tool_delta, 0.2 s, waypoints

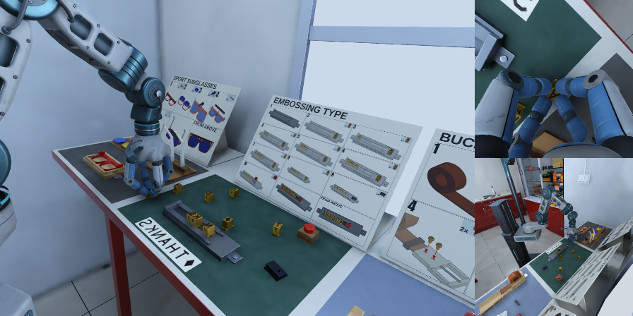R -210 374 659, 0 100 0, -63 0 77, 12, tips 0 -17 154, 17 0 155, 0 14 154, -17 0 155. Base. Camera 401, 3 38 93, 100 -7 0

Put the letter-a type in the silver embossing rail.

R499486470500500500488t500504498i489500494m500492496r511500494 B500500500
